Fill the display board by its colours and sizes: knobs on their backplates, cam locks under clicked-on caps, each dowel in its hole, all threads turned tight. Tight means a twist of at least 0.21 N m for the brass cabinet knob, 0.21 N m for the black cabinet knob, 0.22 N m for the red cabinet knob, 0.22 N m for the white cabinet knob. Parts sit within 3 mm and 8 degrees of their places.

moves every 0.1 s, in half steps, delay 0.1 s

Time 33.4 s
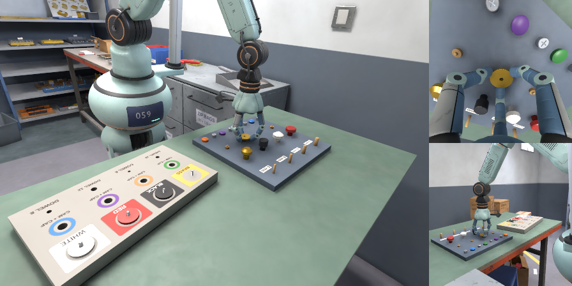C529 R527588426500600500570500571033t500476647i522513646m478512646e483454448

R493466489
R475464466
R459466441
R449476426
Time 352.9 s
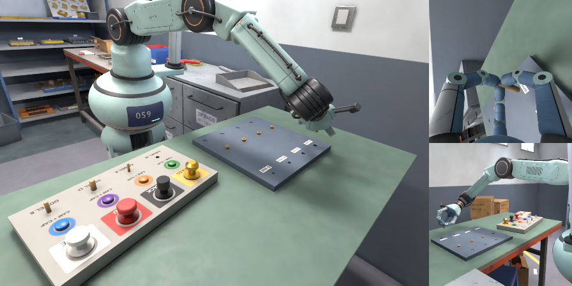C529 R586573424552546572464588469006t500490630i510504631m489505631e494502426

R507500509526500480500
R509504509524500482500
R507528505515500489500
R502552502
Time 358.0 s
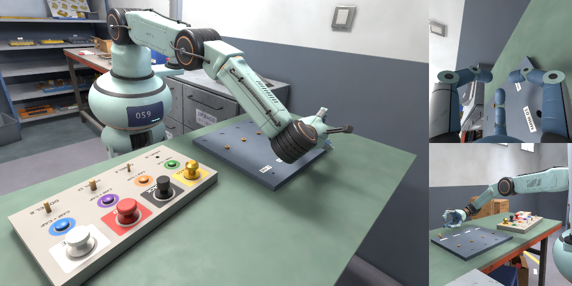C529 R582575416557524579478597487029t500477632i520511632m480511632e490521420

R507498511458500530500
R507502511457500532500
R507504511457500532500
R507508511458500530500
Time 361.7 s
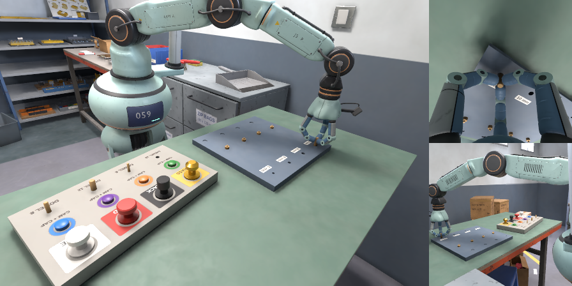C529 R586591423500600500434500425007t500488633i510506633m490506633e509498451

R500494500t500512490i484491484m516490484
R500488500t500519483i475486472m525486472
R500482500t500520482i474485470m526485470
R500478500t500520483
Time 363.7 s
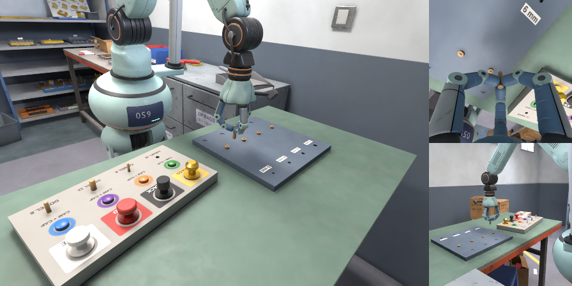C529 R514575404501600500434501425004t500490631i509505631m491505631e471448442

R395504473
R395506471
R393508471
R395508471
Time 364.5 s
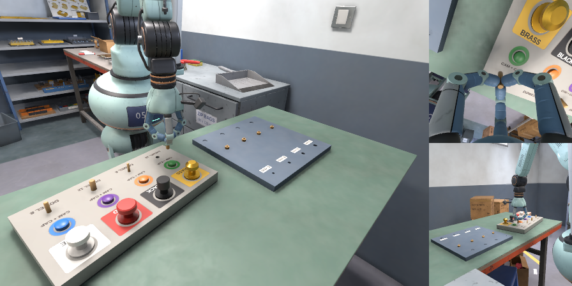C529 R469579392501600501434501425004t500490631i509505631m491505631e451443435

R477514494
R494504499
R500500500498500502500
hold
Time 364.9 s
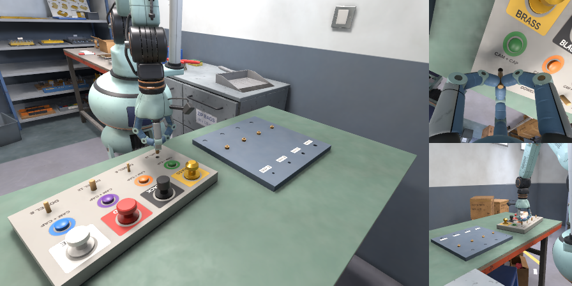C529 R465582390500600500434500425004t500490631i509505631m491505631e449444432

hold
R498508500
R498518500
R498516500
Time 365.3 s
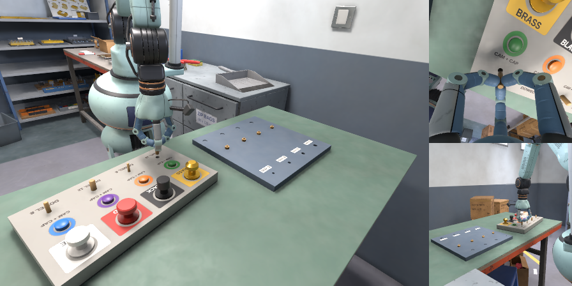C529 R464583391500600500434500425004t500490631i509505631m491505631e449444432

R500510500
R500508500
R500510500
R500516500
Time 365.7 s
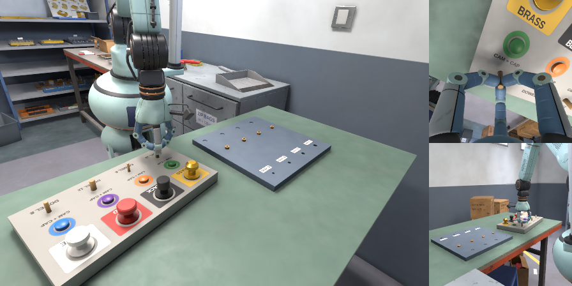C529 R464585391500600500434500425004t500490631i509505631m491505631e450446430

R500522500
R500528500
R500532500
R500532500
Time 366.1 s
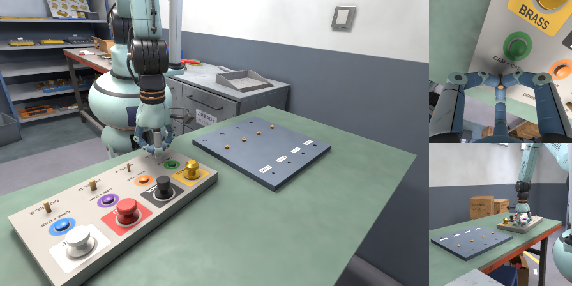C529 R464588390500600500434500425004t500490631i509505631m491506631e451448428

R500530500
R500530500
hold
R500524500
R500520500i474485473m526485473
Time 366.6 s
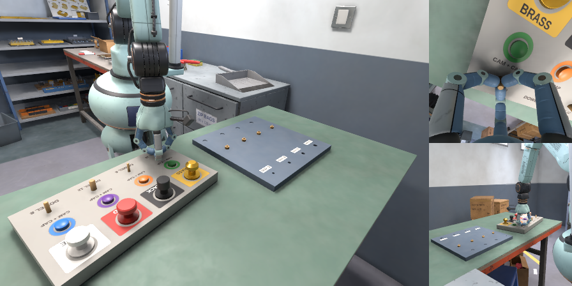C529 R465589390500600499434499425005t500490630i509505630m490506630e451449427

hold
R500520500
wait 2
R500512500t500511493i485491488m516491488
R500504500t500500499i499499500m501499500
R500502500t500498500i501501500m499501500
R500498502t500496500i503502500m497502500
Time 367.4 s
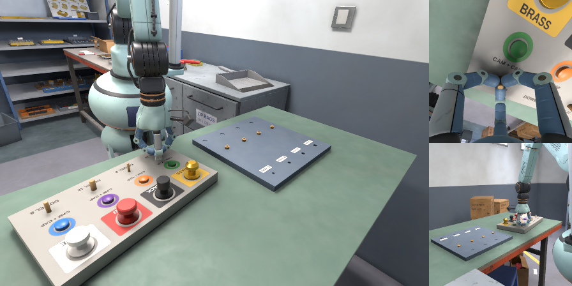C529 R464589390500600500434500425005t500489630i509505631m491505631e451448427

R500486502t500489501i510506500m490506500
R500472500t500479504i523513505m478513505
R498454500t500477512i527515514m475514514
R498436502t500476515i520511513m481511513
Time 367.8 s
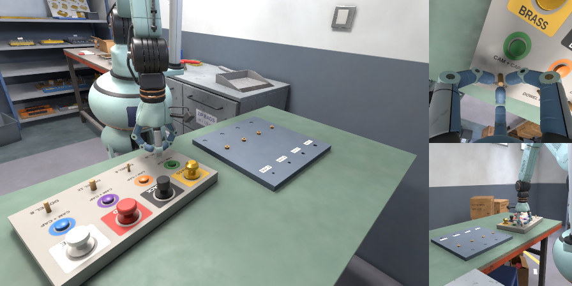C529 R465586390500600500434500425029t500477632i519511632m481511632e450446429

R497426506t500485510i513507509m487507509
R495422512t500492504
R490422523m497502502
R487428531
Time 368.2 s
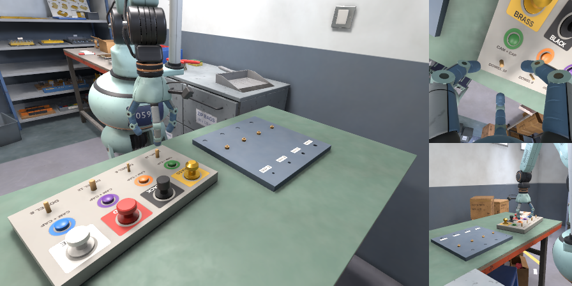C529 R464570392500600499434500425077t500454647i541523646m459523646e446437440

R484440542t500498500
R480456546
R483474540
R489488529
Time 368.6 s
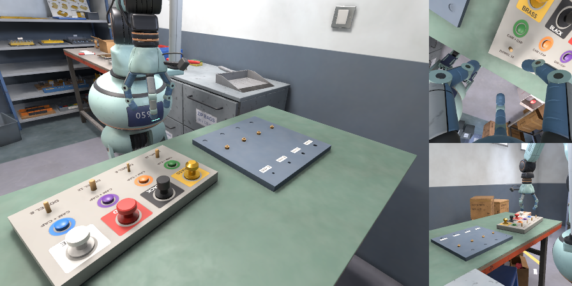C529 R461558399500600499434499425080t500453647i542524646m458524647e440429455

R493498515
hold
R500500500
hold
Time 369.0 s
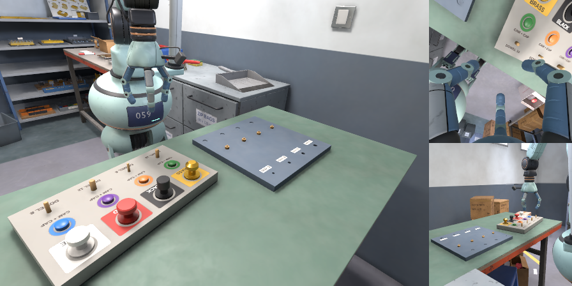C529 R458555404500600500434500425080t500452647i542524646m458524647e438427459

hold
hold
hold
hold
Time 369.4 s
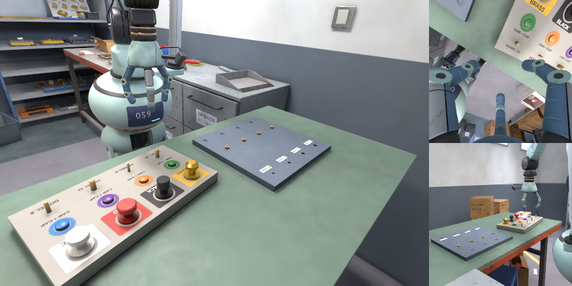C529 R459555404500600500434500425080t500452647i542524646m458524647e438427459

hold
hold
hold
hold
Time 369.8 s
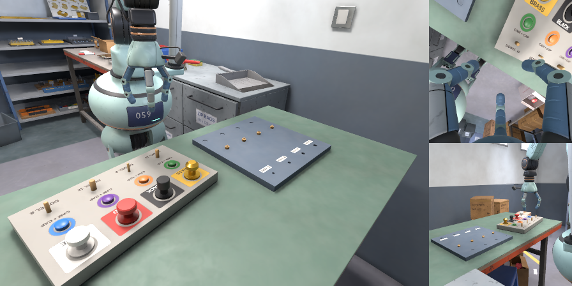C529 R459555404500600500434500425080t500452647i542524646m458524647e438427459

done
